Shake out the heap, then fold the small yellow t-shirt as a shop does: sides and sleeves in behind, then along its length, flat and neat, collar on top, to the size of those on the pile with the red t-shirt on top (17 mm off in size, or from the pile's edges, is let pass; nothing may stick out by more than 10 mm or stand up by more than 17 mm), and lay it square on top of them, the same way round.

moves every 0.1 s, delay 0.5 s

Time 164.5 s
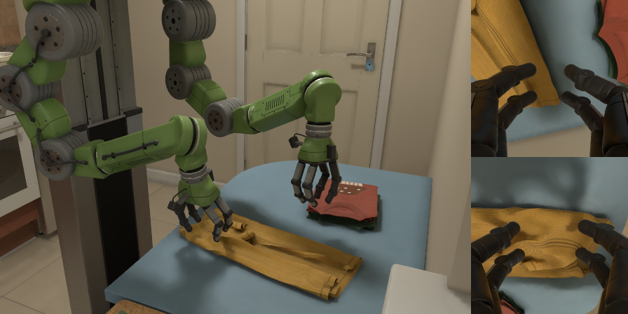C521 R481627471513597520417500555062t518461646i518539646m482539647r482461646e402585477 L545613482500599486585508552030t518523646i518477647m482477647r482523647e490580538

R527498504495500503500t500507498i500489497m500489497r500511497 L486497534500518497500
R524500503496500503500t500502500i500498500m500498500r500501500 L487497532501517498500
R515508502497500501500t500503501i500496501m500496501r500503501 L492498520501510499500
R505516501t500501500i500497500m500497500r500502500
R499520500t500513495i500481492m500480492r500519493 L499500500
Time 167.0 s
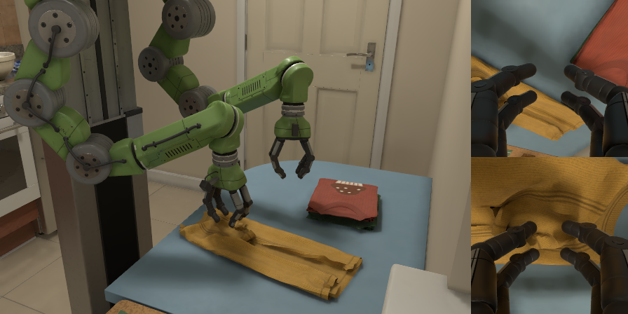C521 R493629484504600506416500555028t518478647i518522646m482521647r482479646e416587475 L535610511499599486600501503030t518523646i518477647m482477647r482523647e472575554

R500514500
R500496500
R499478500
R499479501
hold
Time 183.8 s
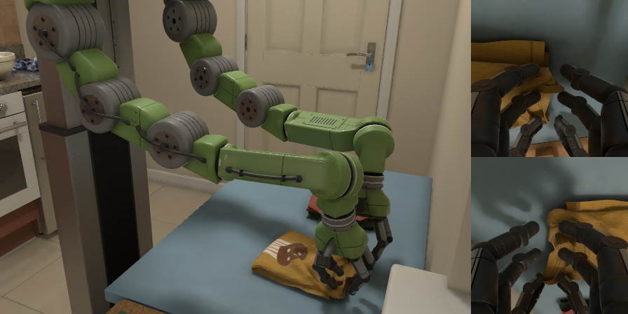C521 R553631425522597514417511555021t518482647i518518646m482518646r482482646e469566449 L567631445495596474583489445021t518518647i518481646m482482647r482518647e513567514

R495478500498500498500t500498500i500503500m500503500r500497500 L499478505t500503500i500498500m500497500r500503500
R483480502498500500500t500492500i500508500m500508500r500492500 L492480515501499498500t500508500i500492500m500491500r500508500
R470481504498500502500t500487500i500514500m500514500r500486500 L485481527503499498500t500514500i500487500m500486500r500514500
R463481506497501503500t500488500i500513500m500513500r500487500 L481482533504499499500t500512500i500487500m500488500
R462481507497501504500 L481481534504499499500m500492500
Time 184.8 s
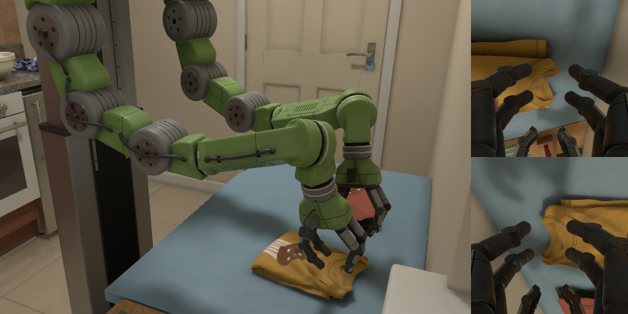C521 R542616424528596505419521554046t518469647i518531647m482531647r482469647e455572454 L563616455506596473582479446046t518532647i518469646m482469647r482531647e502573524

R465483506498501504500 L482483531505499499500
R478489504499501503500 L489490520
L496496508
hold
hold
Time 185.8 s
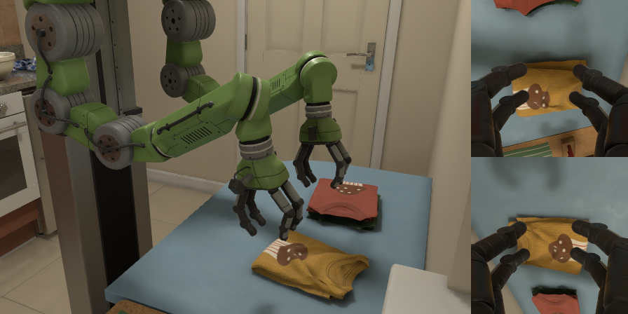C521 R515603427520598498418518555050t518467647i518533646m482533647r482467647e440572461 L550603480510598483582482446050t518533647i518467646m482467647r482533647e490573536

hold
hold
hold
R512510506501500502500t500506500i500495500m500494500r500506500 L493504508498501498500t500498500i500502500m500503500r500497500
R524522512502500504500t500512500i500489500m500489500r500511500 L487509515496501496500t500492498i500511498m500511498r500489498
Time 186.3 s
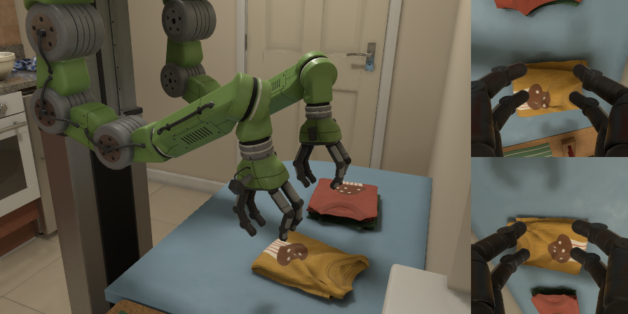C521 R515603427519598498418517555050t518467647i518533646m482533647r482467647e439572461 L549603480510598483582482446050t518533647i518467646m482467647r482533647e490573537

R529528515502500505500t500513500i500488500m500488500r500512500 L485513518495500495500t500498500i500503500m500503500r500497500
R530527515502500505500t500512500i500488500m500488500r500512500 L486513518494500495500i500500501m500499500r500501500
R530527515502500505500t500506500i500493500m500495500r500505500 L485512518494501495500i500496501m500496501r500504501
R530527514502500505500t500504500i500495500m500495500r500505500 L484512518495501495500
R529527514502500505500t500503499i500497499m500497499r500503499 L485512518495501496500
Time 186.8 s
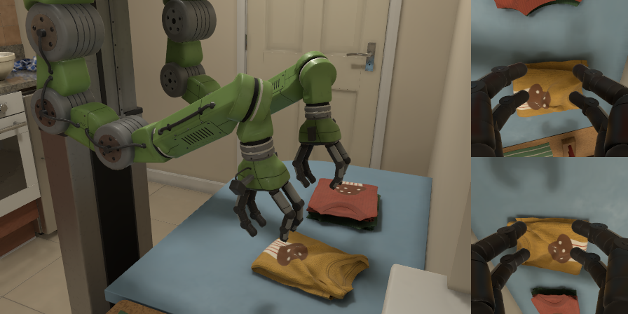C521 R518606429517598499418515555045t518470647i518531647m482531647r482469647e444572460 L548604482512598481582480446048t518532647i518468646m482468647r482532647e486576540

R527527513502500504500t500509497i500489496m500488496r500512496 L486511516495500496500
R517525509501500502500t500501500i500499500m500499500r500501500 L491507510497500497500
R506522504t500505498i500493498m500493498r500507498
R500521501t500496501i500503502m500503502r500497502 L498500501
R499516500 L498499500
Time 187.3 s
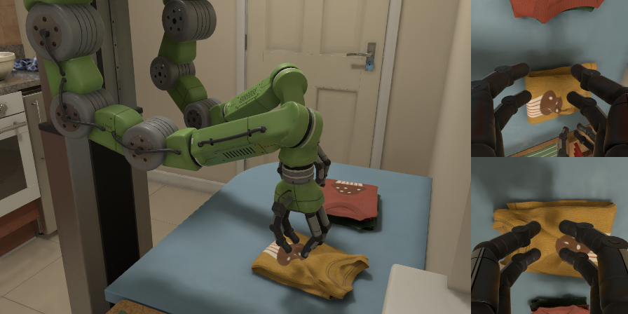C521 R534621437506600503416504555018t518484647i518518647m482518647r482482647e459571459 L540611491521594472579467448045t518531647i518470647m482470647r482530647e471585553

R499494500
R498474502
R493477510
R487492520
R485500524
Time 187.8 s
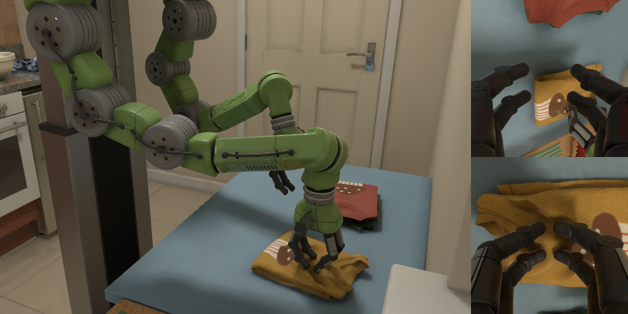C521 R540633440503600504416500555008t518488646i518512645m482512645r482488645e464572459 L537613494524592468577462449045t518531647i518469647m482470647r482530647e467587557

R486502523
R491508515
R496515506
R499518501
R500515499
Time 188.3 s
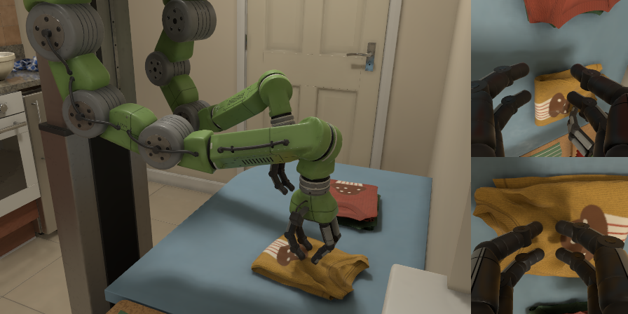C521 R537627444504600504416501555013t518485646i518515646m482515646r482486646e461572461 L537613494524592468577462449045t518531647i518469647m482470647r482530647e467587557

R499496500
R497477501t500501500i500498500m500498500r500501500
R489478506t500505498i500492497m500491497r500509497
R481491511t500512495i500483492m500482492r500518492
R477499514t500515493i500478489m500478489r500522489
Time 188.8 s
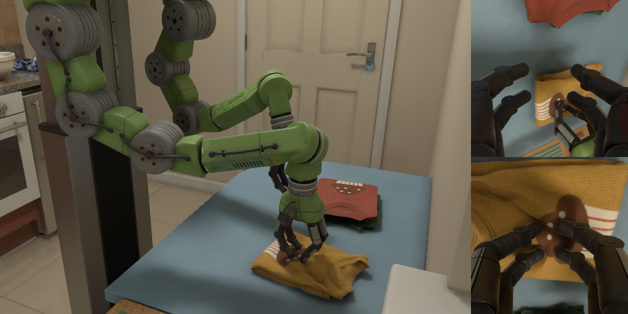C521 R534632450503600504416501555013t518485646i518515646m482515646r482486646e457576465 L537613494524592468577462449045t518531647i518469647m482470647r482530647e467587557

R478501513t500496502i500505503m500506503r500494503
R486507509
R495514503i500508504
R500518500
R500515500e500501500 L500500500
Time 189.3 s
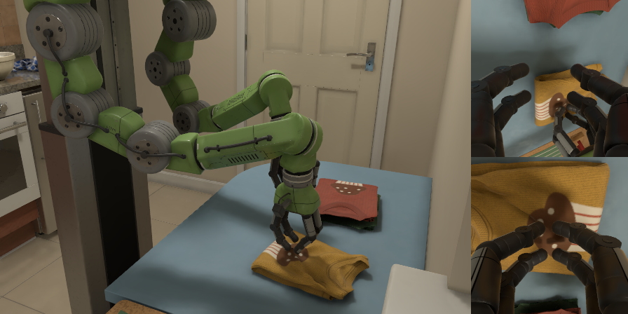C521 R530628452504600504416501555001t518491644i518508644m482507644r482493644e453576466 L537613494524592468577462449045t518531647i518469647m482470647r482530647e467587557

R499496500
R498477501i500501500
R498478501
hold
hold
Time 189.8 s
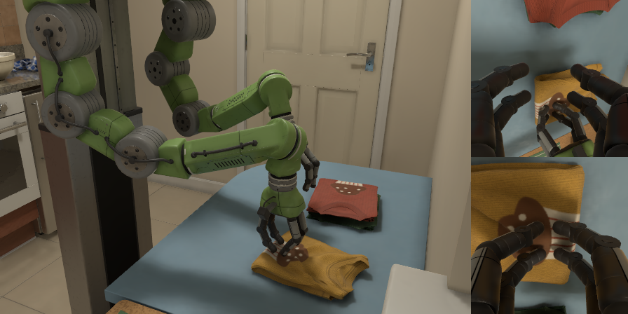C521 R524634456503600504416500555009t518487646i518512646m482513647r482487647e447580468 L538613494524592468577462449045t518531647i518469647m482470647r482530647e467587557

hold
hold
hold
R500499499 L499499500
L500499499
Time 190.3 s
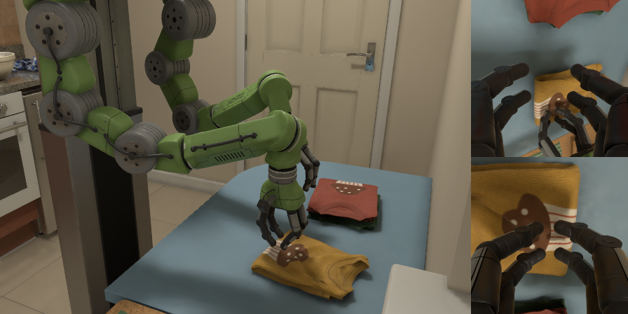C521 R524628456504600504416501555011t518487646i518513646m482513647r482487647e447578468 L537613494524592468577462449045t518531647i518469647m482470647r482530647e467586557

R500500499
hold
hold
R493495497498500496500t500497500i500503500m500503500r500497500 L496503494501500501500t500497500i500503500m500503500r500497500
R486491495497500492500t500492500i500509500m500509500r500491500 L492507487t500495500i500505500m500505500r500495500
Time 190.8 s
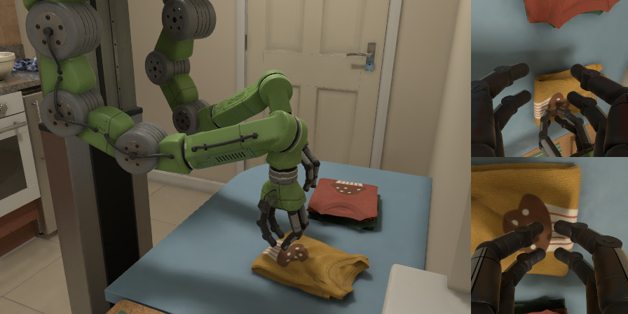C521 R524628456503600504416501555011t518487646i518513646m482513647r482487647e447578468 L538613494524592468577462449045t518531647i518469647m482470647r482530647e467586557

R483489493496500490500t500489500i500512500m500512500r500488500 L491508483502500501500t500495500
R483490494496500490500 L491508483502499501500t500496499i500506499m500506499r500494499
R484495495496500491500 L489511484502499501500t500489497i500515496m500516496r500484496
R485502496497500493500i500502500 L488514484501500501500t500499500i500501500m500501500r500499500
R486506498497500494500 L487515484501500501500t500502501i500497501m500497501r500503501
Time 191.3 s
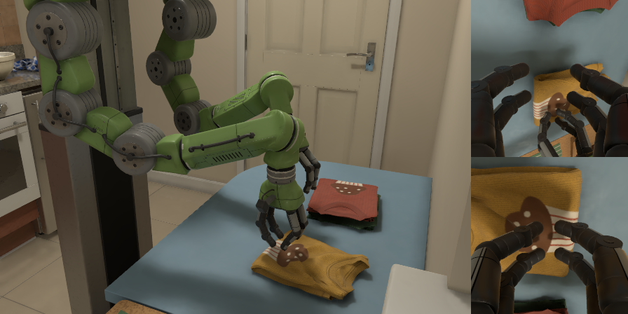C521 R522626454509600502417506555016t518484646i518516646m482515647r482485647e442579468 L537615491523592469578464449041t518528647i518471647m482472647r482528647e468586556

R486506498496500494500 L487515484501500501500m500492502
R485506498496500494500 L486514484501500501500
R486505498497499494500 L487514485501500501500
R491504499 L492508490501500500500
R496501500499500499500
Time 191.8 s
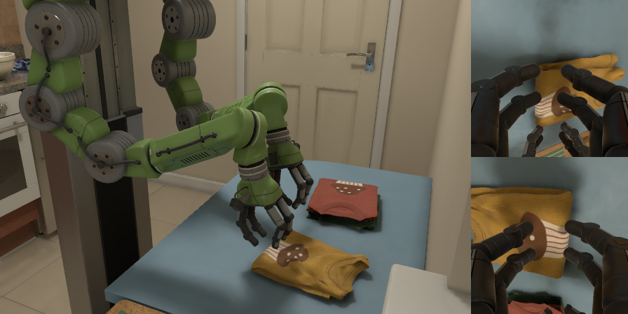C521 R515624451523597497419521554034t518475646i518525647m482525647r482475647e430584471 L532620483521594472579467448024t518521646i518481645m482481645r482519645e469587554

hold
L499500501
hold
hold
R500506501501500499500i500499500m500498499r500502499 L500505499t500499500i500501500m500501500r500499500
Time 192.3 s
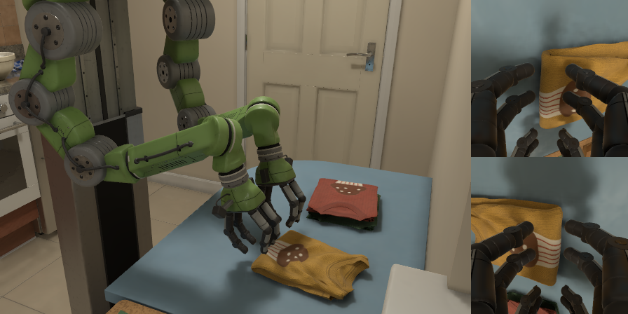C521 R510627450532595492421531552034t518475646i518525647m482525647r482475647e418587473 L527627476520595475579469447034t518525647i518475646m482475647r482524647e470589551

R501512501t500504499i500494498m500493498r500507498 L500511497499500501500t500495499i500506499m500507499r500494499
R501515500t500502500i500498500m500497500r500503500 L500514496t500498500i500502500m500502500r500498500
R501513501501499499500i500497500m500497500r500503500 L500514496t500497499i500503499m500504499r500496499
R500511501t500505499i500492498m500492498r500508498 L500511498499500500500t500494498i500509497m500509497r500491497
R499508500t501500500i500499500m500499500r500501500 L500508499t500500501i500500501m500500501r500500501
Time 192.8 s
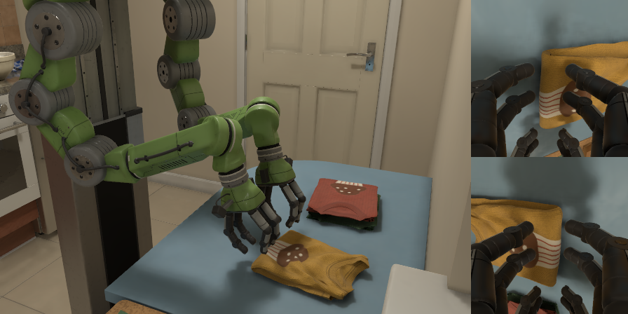C521 R510627450532595492421531552034t518475646i518525647m482525647r482475647e418587473 L527627476520595474579469448034t518525647i518475646m482475647r482524647e470589552

R499507500t500505499i500494498m500493498r500507498 L500507500t500501501m500498501r500502501
R500506500t500500501i500501502m500501502r500499502 L500507500t500501501i500498502m500499502r500502502
R501504500500500501500i500500501m500500501r500500501 L501504500t500497499i500503499m500504499r500497499
R501502499t500504499i500494499m500494499r500506499 L501501500500500501500t500493498i500511497m500511497r500489497
R501500499t500510497i500485495m500485495r500515495 L501500499t500489496i500516494m500516494r500484494
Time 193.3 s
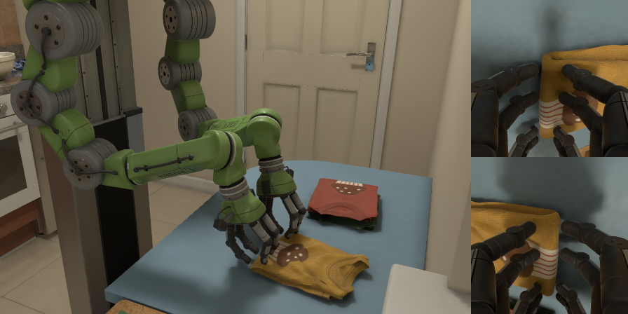C521 R511634450533594494421531552023t518480646i518518645m482518645r482482645e417589474 L527634474519594473580469448021t518519645i518482645m482483645r482517645e471590551

R501500499t500511496i500484494m500484494r500516494 L501500499t500490497i500515495m500514495r500485495
Rt500509497i500488495m500488495r500513495 L501500500500500499500t500492497i500511496m500511496r500489496
R501500500499500498500t500507498i500492497m500490496r500510496 L501500500499500498500t500494499r500491497
R501500500498500497500 L501500500498500497500i500507498m500509497
R500500499498500497500t500507498i500492498r500510496 L501500500498500497500t500494498r500490496
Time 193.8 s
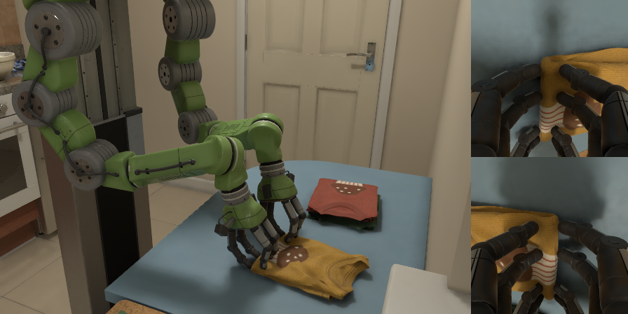C521 R511637450532595494420530552013t518484645i518513645m482512645r482488645e418590473 L528636473518595473580470448010t518514645i518488644m482489644r482511644e471591551

Lt500495498i500507498r500491497
R500500500t500506498i500493498m500492497r500509497 Lt500497499i500504499m500505498r500494498
Rt500504499i500496499m500494498r500507498 Lt500499500i500501500m500503500r500497500
Rt500503499i500498500m500496499r500504499 Lt500500501i500499501m500501501r500499501
Rt500502500i500500501m500497500r500502500 L499499500t500500501i500498501m500500501r500500501
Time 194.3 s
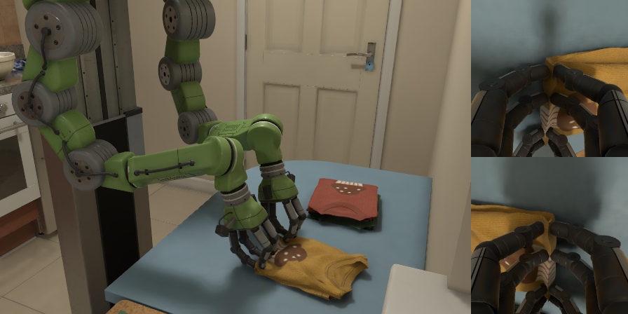C521 R512636449535593492421534551003t518488645i518507643m482508644r482492644e416590474 L529636473521593471579466448001t518510644i518493643m482492644r482509644e470591552

Rt500501500i500501501m500499500r500501500 Li500498501
Rt500504499i500497499m500495499r500505499 Lt500497499i500503499m500505498r500495498
Rt500508497i500490496m500489496r500511496 Lt500493497i500510496m500510495r500489495
Rt500510496i500488494m500486494r500513494 Lt500491496i500513494m500514494r500486494
Rt500510496i500488495r500514494
R500498500 L500497500
R500494500499500499500 L500493500499500499500i500512495
R500490499498500498500i500488495m500486494 L501490500499500498500t500491497
R501488499498500498500 L501489500499500498500
R502486499499500497500 L501487499498500497500t500491496r500486494
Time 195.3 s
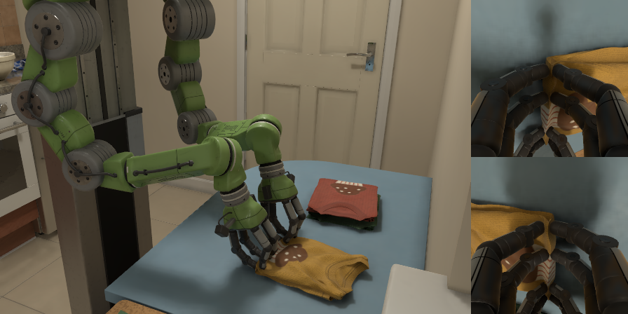C521 R512636449535593492421534551003t518489646i518507644m482508645r482492645e416590474 L529636473522593471579466449001t518509645i518493644m482492645r482508645e470591552

R502483499498500497500 L502483498498500496500i500513494m500514494
R502480498497500496500 L503480498497500496500t500491496r500485494
R504478498497500496500t500510496 L503479498497500496500
R505479497498500496500 L504479497498500496500
R506479496498500497500 L506478495498500497500
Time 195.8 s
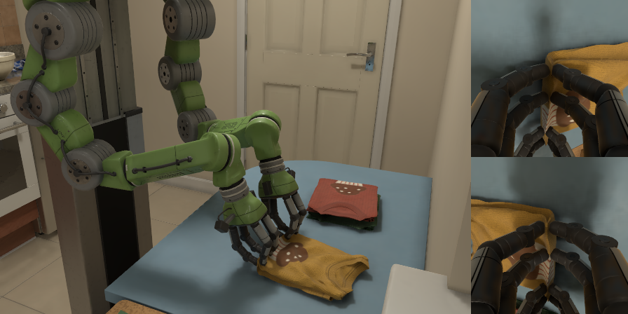C521 R513632449538592490422537551002t518489646i518507645m482508645r482492645e416590474 L529632472524592470578463449000t518509646i518492645m482492645r482508645e470591552

R508478494498500497500 L508478494498500498500m500515493r500485493
R509478494498500497500m500486494 L509478495498500497500
R508478494498500497500i500487494r500515493 L509478495498500497500
R508477495498501498500 L508478495498500497500
R506482496498500498500 L506482496
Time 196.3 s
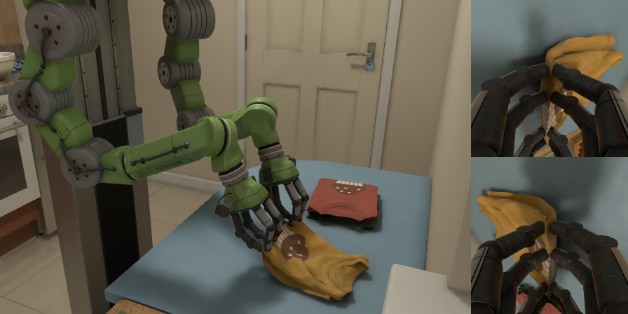C521 R515622447544589486425545549002t518489646i518507645m482508645r482492646e416588474 L532622471531589466575455451000t518509646i518492645m482492645r482508646e470590551

R503491498499500499500 L503491498
hold
hold
hold
hold
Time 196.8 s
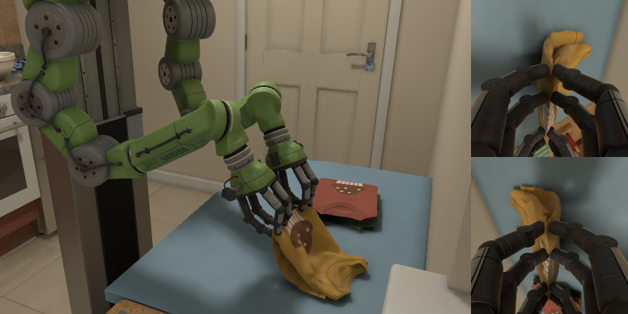C521 R520611444548586483428550548002t518489646i518507645m482508645r482492646e421586472 L537610468535586463572450452000t518509646i518492645m482492645r482508646e473588547

R503486498 L503486498
R507473495 L507472495
R509466493 L510466494
R509468494 L509468494
R506472496 L506472495
R503477498 L503476497
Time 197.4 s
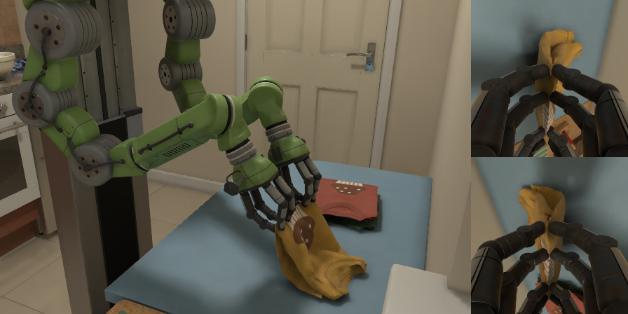C521 R521608443548586483428550548002t518489646i518507645m482508645r482492646e423586472 L538608467535586463572450453000t518509646i518492645m482492645r482508646e474587546

R502479499 L502479499
R502479499 L502480499
R503479498 L502480498
R503480498 L503479498
R501479499 L502480499
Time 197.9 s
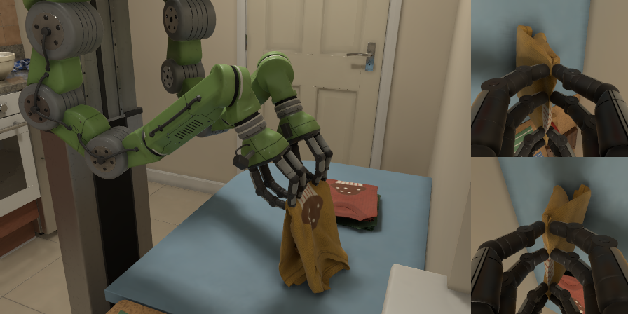C521 R525594441548586483428550548002t518489646i518507645m482508645r482492646e431581470 L542594464535586463573450452000t518509646i518492645m482492645r482508646e480582539

R499480500 L500480501
R499480501 L498479501
R499480501 L498479501
R499479501 L499480501
R499481500 L500482501
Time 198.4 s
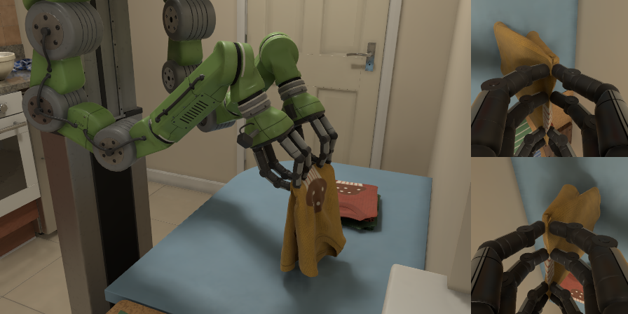C521 R527582439548586483428550548002t518489646i518507645m482508645r482492646e437574468 L544582463535586463572450452000t518509646i518492645m482492645r482508646e484575534

R499488500 L500488500
L499494500
hold
R499499501
hold
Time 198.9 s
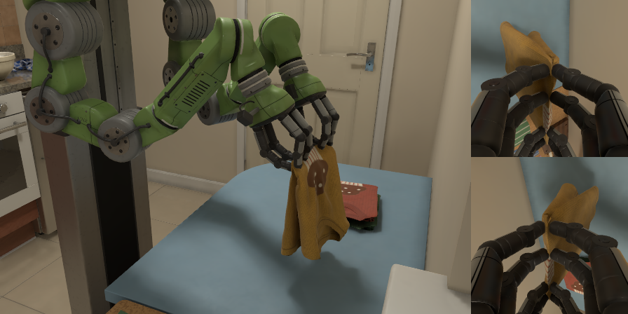C521 R527573440548586483428550548002t518489646i518507645m482508645r482492646e440570467 L543573463535586463572450453000t518509646i518492645m482492645r482508646e486571532

hold
R499499501
hold
hold
R499499501
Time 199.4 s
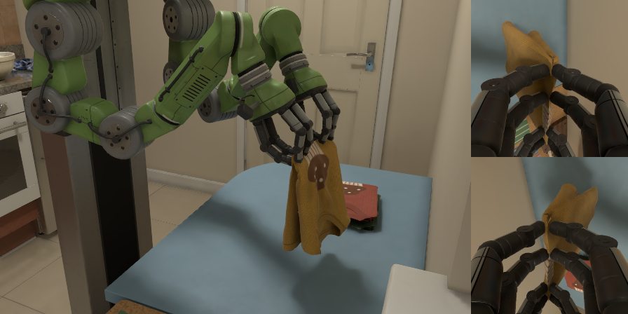C521 R527571440548586483428550548002t518489646i518507645m482508645r482492646e441568467 L543571463535586463572450452000t518509646i518492645m482492645r482508646e486569531

hold
hold
hold
hold
hold
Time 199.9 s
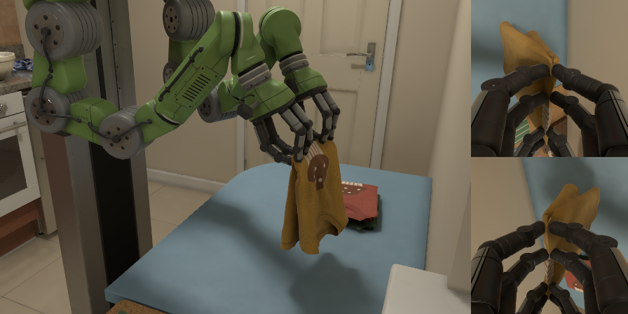C521 R527571440548586483428550548002t518489646i518507645m482508645r482492646e441568467 L543571463535586463572450452000t518509646i518492645m482492645r482508646e487569531

hold
hold
hold
hold
hold
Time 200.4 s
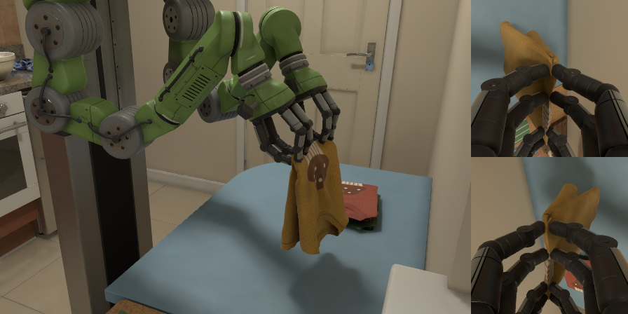C521 R527571440548586483428550548002t518489646i518507645m482508645r482492646e441568467 L543571463535586463572450452000t518509646i518492645m482492645r482508646e487569531

hold
B499501500
B491505501
B478511501
B464518502
B455523503
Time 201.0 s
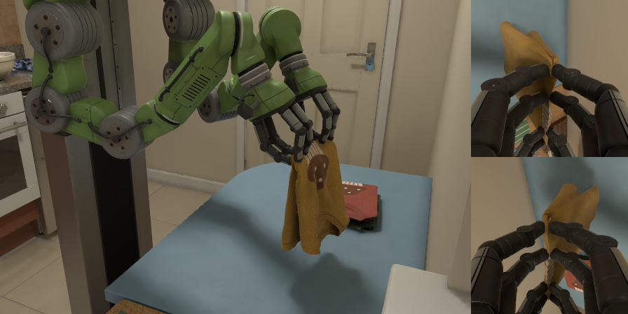C521 R527571440548586483428550548002t518489646i518507645m482508645r482492646e441568467 L543571463535586463572450452000t518509646i518492645m482492645r482508646e487569531

B451525504
B455523503
R502502498 B465518502
B479510501
B493505501
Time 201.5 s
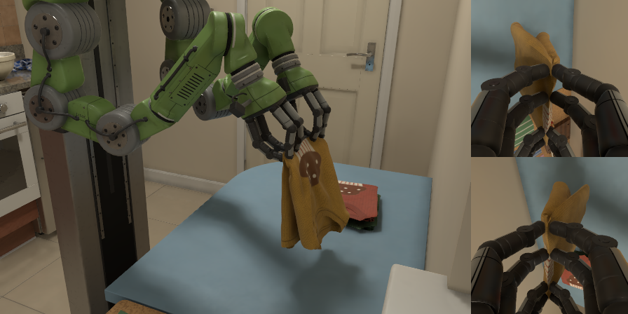C521 R520571452548586483427550547002t518489646i518507645m482508645r482492646e434568480 L537571476535586463573450453000t518509646i518492645m482492645r482508646e479569545

B499509500
B498520500
B494533500
B492544500
B490553500
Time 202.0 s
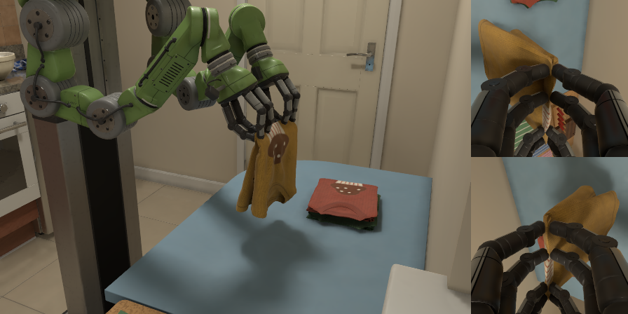C521 R511570471549586483427551546002t518489646i518507645m482508645r482492646e426568495 L527570494536586462573449454000t518509646i518492645m482492645r482508646e470569560

B489558500
B488561500
B489560500
B490557500
B491551501
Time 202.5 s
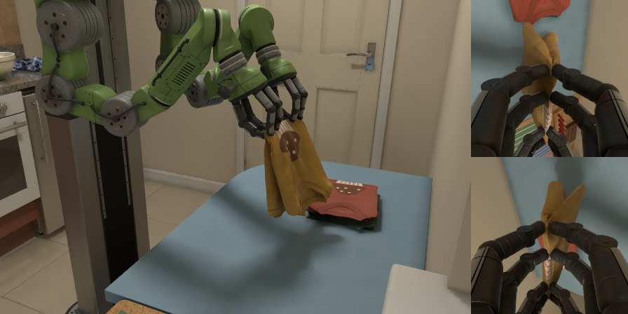C521 R518571483549586484427550547002t518489646i518507645m482508645r482492646e431568506 L534571506535586463573450453000t518509646i518492645m482492645r482508646e475569572

B492544501
B494534500
B496522500
B498510500
B500504498
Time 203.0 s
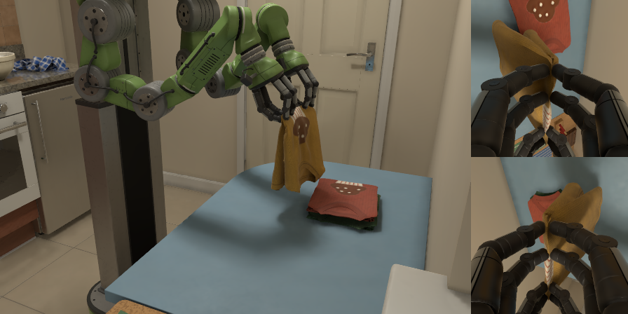C521 R531571515548586483427550547002t518489646i518507645m482508645r482492646e445568541 L547571539535586463573450454000t518509646i518492645m482492645r482508646e489569606

B501506494
B501512489
B501518483
B501524478
B502530474
